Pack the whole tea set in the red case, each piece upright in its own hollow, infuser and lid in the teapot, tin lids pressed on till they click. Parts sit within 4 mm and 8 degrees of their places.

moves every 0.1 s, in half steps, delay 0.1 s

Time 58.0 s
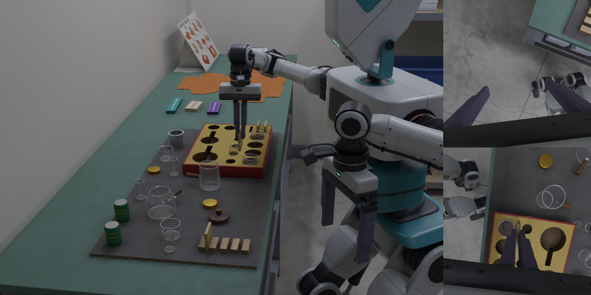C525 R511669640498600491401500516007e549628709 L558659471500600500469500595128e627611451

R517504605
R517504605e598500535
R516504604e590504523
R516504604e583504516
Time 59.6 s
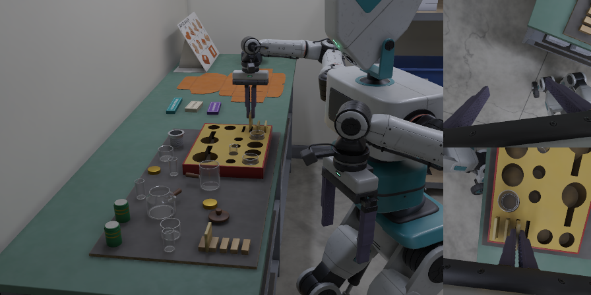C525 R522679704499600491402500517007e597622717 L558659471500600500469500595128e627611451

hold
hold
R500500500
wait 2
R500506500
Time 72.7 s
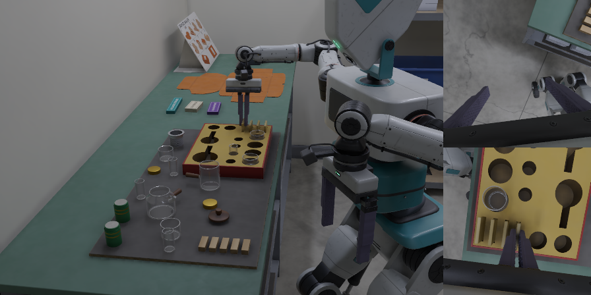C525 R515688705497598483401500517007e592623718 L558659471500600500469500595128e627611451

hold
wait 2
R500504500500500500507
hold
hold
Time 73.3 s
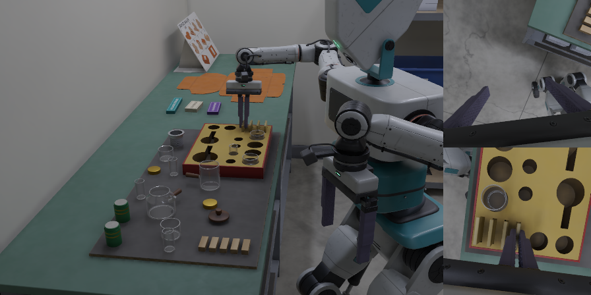C525 R515689705497598483401500517007e593623718 L558659471500600500469500595128e627611451

hold
hold
hold
R500484500
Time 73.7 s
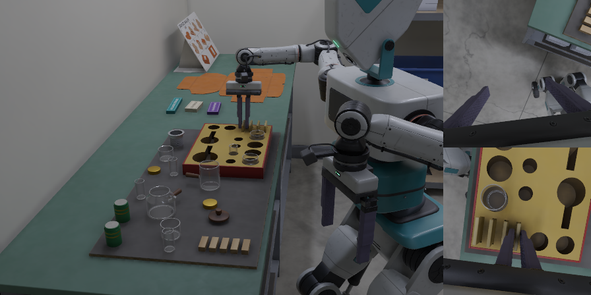C525 R515689705497598483401500517014e592623718 L558659471500600500469500595128e627611451

R500460500
R498448489e491504501
R491450470502500499500e482504502
R481462444503500498500e466506503
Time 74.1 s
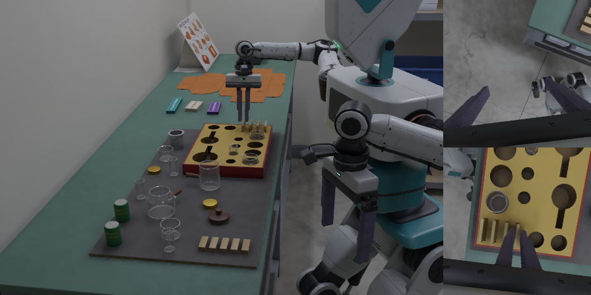C525 R514678700497599484402500517014e591623718 L558659471500600500469500595128e627611451

R474474417504500500500
R467482403504500500540
R468488397505500497540
R467490395504498500540
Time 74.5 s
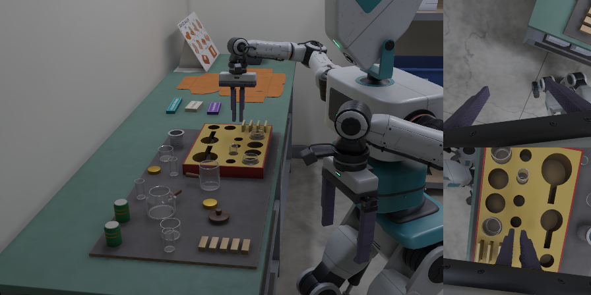C525 R508675681498599488402500517014e577625718 L558659471500600500469500595128e627611451

R467492395504498500540
R468494397504500500540
R465496397504500500532
R465496397504500500500
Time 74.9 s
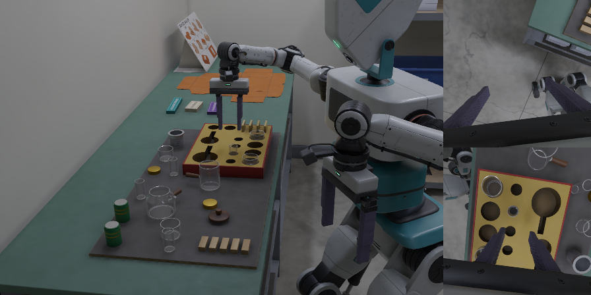C525 R499673655499600493401500516054e554629712 L558659471500600500469500595128e627611451

R467498395504500500500
R468500397504500500500e404510435
R466502398504500500500e411504426
R465504397504500500500e419496421 Le500502500
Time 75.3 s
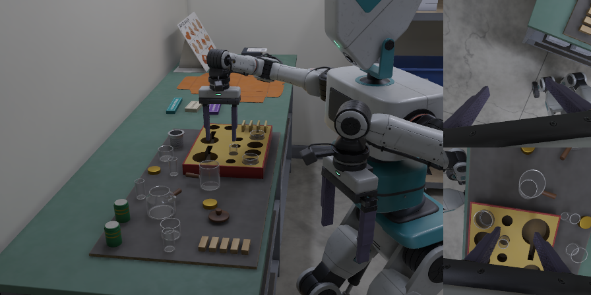C525 R492673635500600496401500517075e531631696 L558659471500600500469500595128e627611451

R468506397504498500500e429486417 Le500502500
R471510409503498501500e447478427 Le500500500
R477516430503500501500e463482441
R486514455501500502500
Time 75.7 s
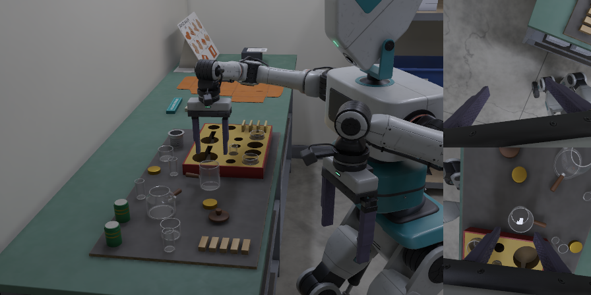C525 R486676614501600501401501516075e518628680 L558659471500600500469500595128e627611451

hold
R499502498
hold
hold
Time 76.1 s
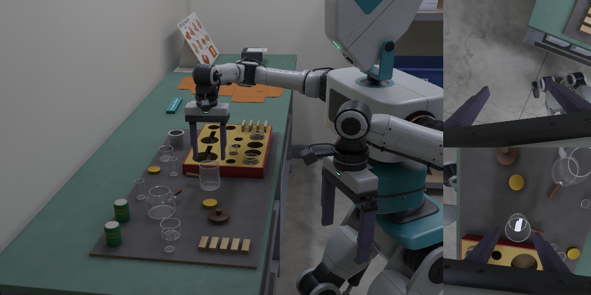C525 R485677613500600500401500516075e517628678 L558659471500600500469500595128e627611451

R498522497500498500500
R497544495500496500500
R498550497
R500546500
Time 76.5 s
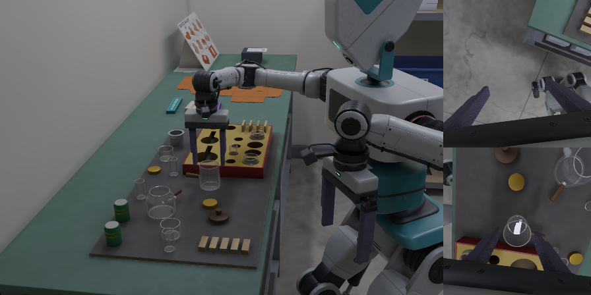C525 R485685612500600500401500514075e517631678 L558659471500600500469500595128e627611451

R500534500
R500522500
hold
hold
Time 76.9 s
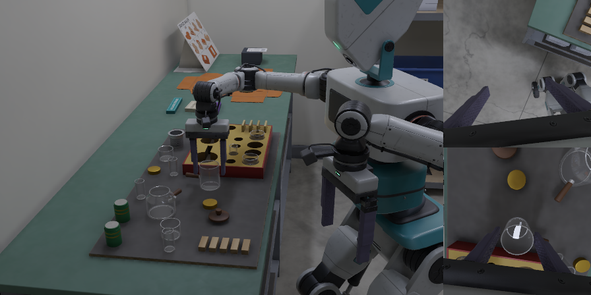C525 R485690612500600500401500514075e518633679 L558659471500600500469500595128e627611451

R500500500500500500483
hold
hold
hold
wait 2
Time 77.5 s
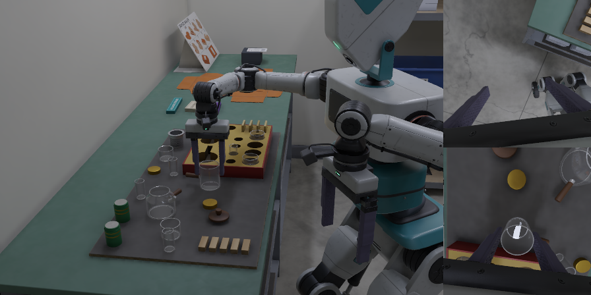C525 R485690612500600500401500514062e518633679 L558659471500600500469500595128e627611451

hold
hold
R499474506500502500500
R499448510500506500500
R499432524500514500500
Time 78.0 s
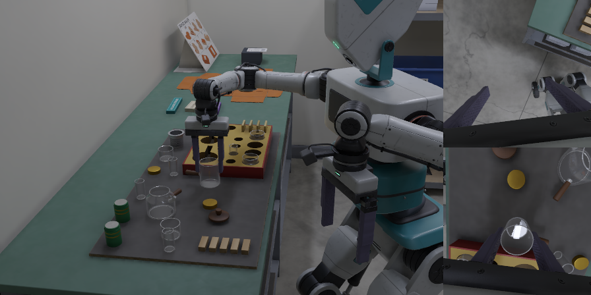C525 R485684613500600500401500516062e518631679 L558659471500600500469500595128e627611451

R498428542500524500500
R500446559500534500500
R499470577500544500500
R497484592500554500500
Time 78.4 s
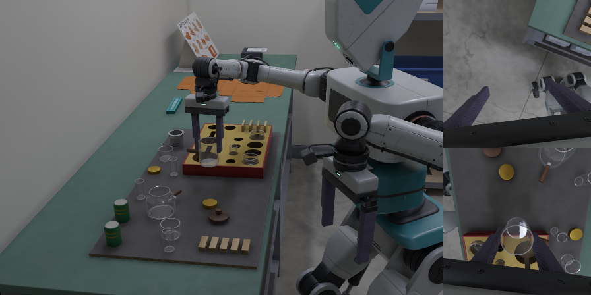C525 R484672626500600499409500541062e523627687 L558659471500600500469500595128e627611451

R498490601502558499500
R499494603502560499500
R497496604502560499500
R497498604500560500500e553498547
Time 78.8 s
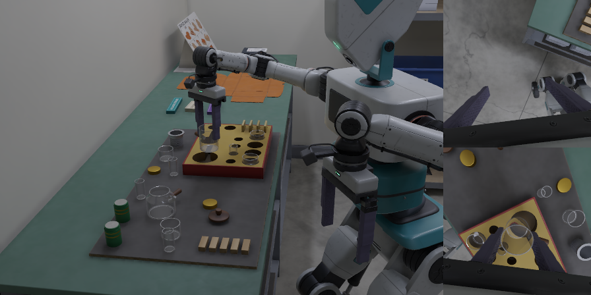C525 R484671652500600499442501581062e534628699 L558659471500600500469500595128e627611451

R498500605500560500500e552496541
R498504605502560499500e549500536
R496508602502558499500
R496512588503550501500
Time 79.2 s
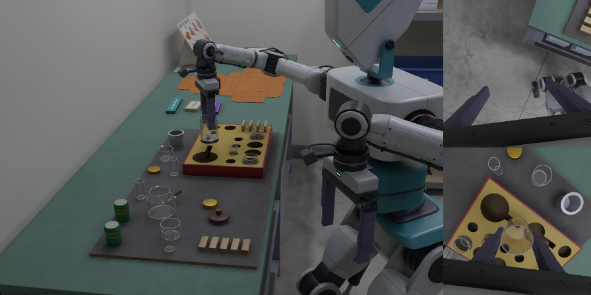C525 R483671672501600499479501598062e546628707 L558659471500600500469500595128e627611451

R498518568501540502500
R499520536501522502500
R499520510
R500516500
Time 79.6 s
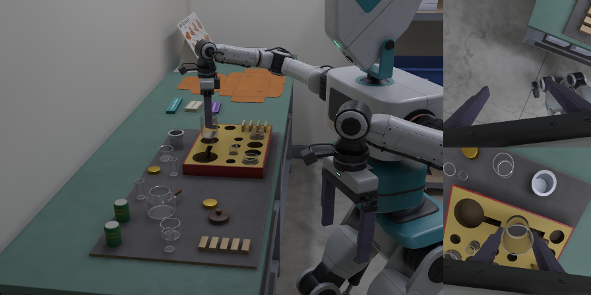C525 R483676682500600500498500600062e550628710 L558659471500600500469500595128e627611451

R500512500
R500506500
hold
hold
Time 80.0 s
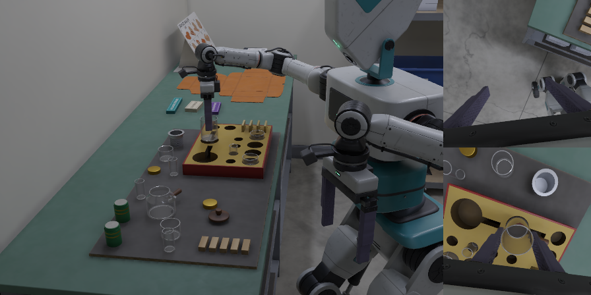C525 R483678682500600500498500600062e551628710 L558659471500600500469500595128e627611451

R500506500
R500512500
R500514500
R500518500
R500534500
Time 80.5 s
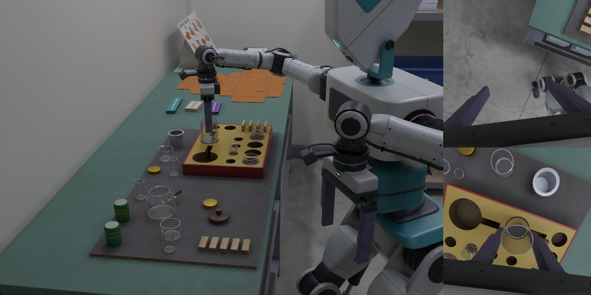C525 R483680682500600500498500600062e551629710 L558659471500600500469500595128e627611451

R500544500
R500534500
R500518500
R500508500
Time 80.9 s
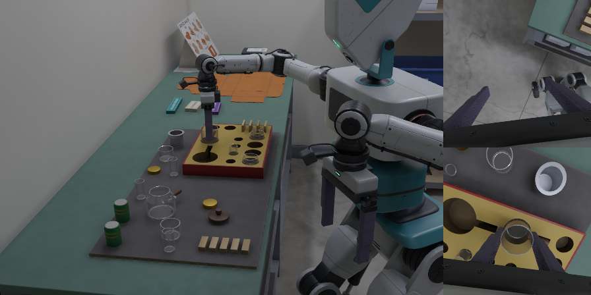C525 R483688682500600500498500600062e552629711 L558659471500600500469500595128e627611451

hold
hold
R500504500500500500510
R500504500500500500509
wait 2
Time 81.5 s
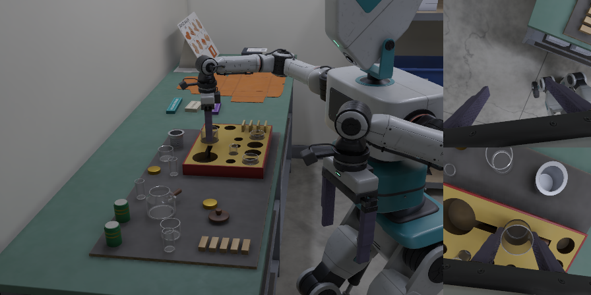C525 R483688682500600500498500600071e552629711 L558659471500600500469500595128e627611451

hold
hold
R500484500
R500460500
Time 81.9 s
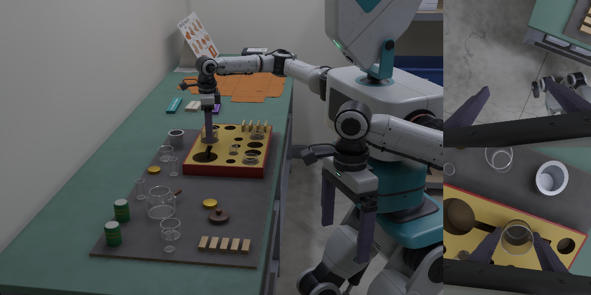C525 R483687682500600500498500600071e552629711 L558659471500600500469500595128e627611451

R501438497
R497426492
R491438470
R480460439501498502500
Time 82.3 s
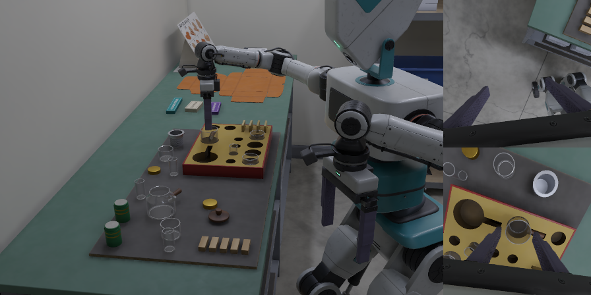C525 R482673679499600499498501600071e548628709 L558659471500600500469500595128e627611451

R473478416500496504500e448492467
R470486401500496504500e444490460
R470490396500496504525e438490451
R467494395499496506500
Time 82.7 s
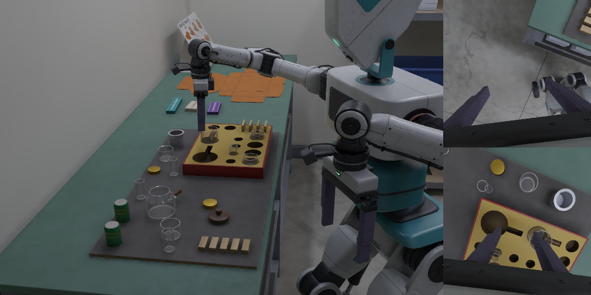C525 R475669655496600500494499600071e535626700 L558659471500600500469500595128e627611451

R467496395499496506500
R468498397498496504500
R470500396499496506500
R467502395499498506500
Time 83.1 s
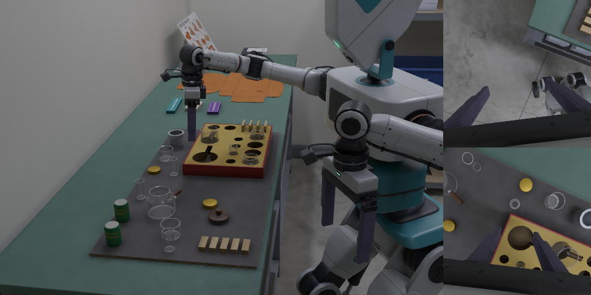C525 R468669634493600500492500600086e522626686 L558659471500600500469500595128e627611451

R467502395499498506500
R468502397499496506500
R468504397499496506500
R467506395498496508500
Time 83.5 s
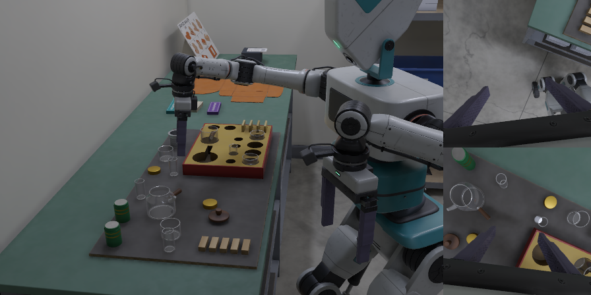C525 R461669611490599499489500599096e513624668 L558659471500600500469500595128e627611451

R469506394498496508500
R468508397499496506500
R468512397499496506500
R467514400499496506500
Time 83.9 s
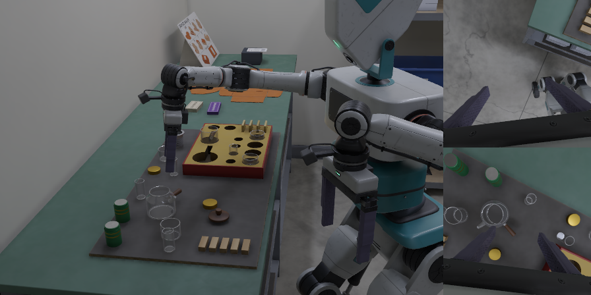C525 R454671588486599498487500599096e508623646 L558659471500600500469500595128e627611451

R475522419499496506500
R483532451499498506500
R491530478
hold
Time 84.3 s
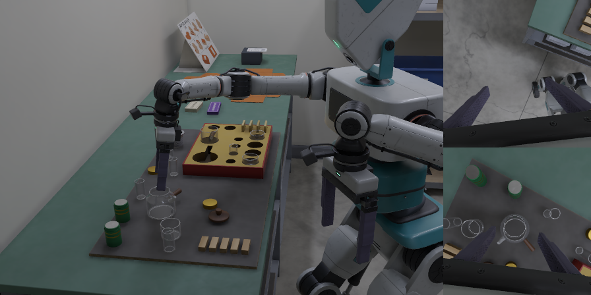C525 R450677575484599498485500599096e508625633 L558659471500600500469500595128e627611451

R499502498
hold
hold
R498524497500498500500
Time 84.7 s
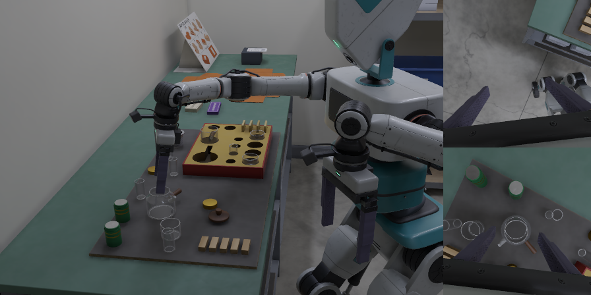C525 R450677575483599498485500599096e508625634 L558659471500600500469500595128e627611451

R497546495
R498554497500498500500
R499550498
R501538502
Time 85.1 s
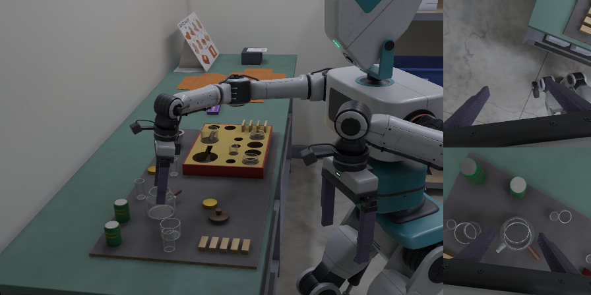C525 R449688574483599497483500599096e508630634 L558659471500600500469500595128e627611451

R498522501
hold
hold
R502500499500500500482
